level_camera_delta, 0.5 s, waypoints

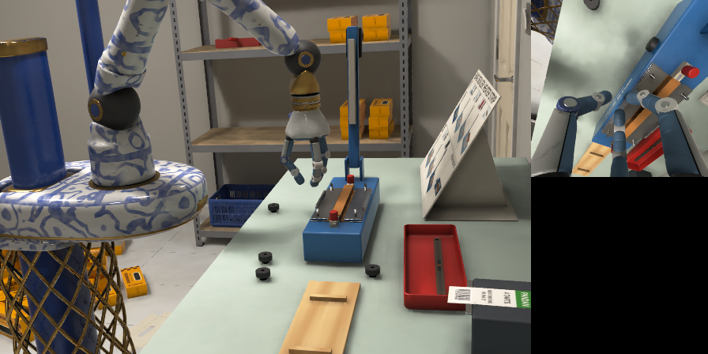R 68 383 1291, 1 100 -2, 97 -1 -25, 24, tips 0 -21 146, 16 10 146, -17 10 146. Base. Camera 1367, -2 28 96, 100 7 0

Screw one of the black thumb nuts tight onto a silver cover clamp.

R425510617495501502510t500496501i505502500m495502500 B500500500
